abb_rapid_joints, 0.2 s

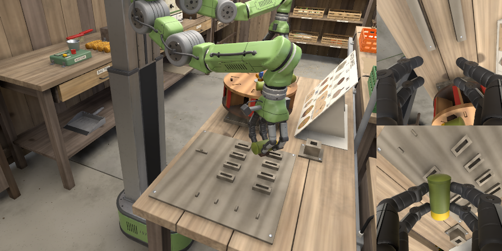R joints 15 4 48 52 133 130 -21, 541 -321 960, 1 0 -100, -75 67 -1, 27, tips 18 -21 146, 18 22 146, -18 22 146, -18 -21 146. L joints 40 -14 76 44 124 149 -119, 399 443 1007, -4 -13 -99, 94 -34 0, 50, tips 18 33 147, 18 -33 147, -18 -33 146, -18 33 147. Torso joints 827. Base. Camera 632 -1011 1414, -37 77 -52, 90 44 1
T_ROB_R: MoveAbsJ [15.0,4.4,48.2,51.5,132.7,130.3,-20.5], vmax, fine, tool0;
T_ROB_R: g_MoveTo 27.1;
T_ROB_R: Set_thumb [18.5,-20.8,145.8];
T_ROB_R: Set_index [18.4,22.3,145.8];
T_ROB_R: Set_middle [-18.4,22.3,145.8];
T_ROB_R: Set_ring [-18.4,-20.9,146.0];
T_ROB_L: MoveAbsJ [40.2,-13.7,76.3,44.0,123.8,148.6,-119.1], vmax, fine, tool0;
T_ROB_L: g_MoveTo 49.6;
T_ROB_L: Set_thumb [18.4,33.0,146.8];
T_ROB_L: Set_index [18.4,-32.6,146.7];
T_ROB_L: Set_middle [-18.4,-32.6,146.3];
T_ROB_L: Set_ring [-18.4,32.9,146.6];
Set_torso [827.5];
Set_base [0.0,0.0,0.0];

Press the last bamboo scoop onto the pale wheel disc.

T_ROB_R: MoveAbsJ [11.4,-0.1,51.7,55.6,128.9,135.9,-12.5], vmax, fine, tool0;
T_ROB_R: g_MoveTo 12.3;
T_ROB_R: Set_thumb [18.5,-21.4,146.0];
T_ROB_R: Set_index [18.4,22.7,145.9];
T_ROB_R: Set_middle [-18.4,22.7,145.9];
T_ROB_R: Set_ring [-18.4,-21.4,146.1];
T_ROB_L: g_MoveTo 50.2;
T_ROB_L: Set_thumb [18.4,33.1,146.7];
T_ROB_L: Set_middle [-18.4,-32.3,146.3];
T_ROB_L: Set_ring [-18.4,32.7,146.6];
Set_base [0.0,-0.1,0.0];
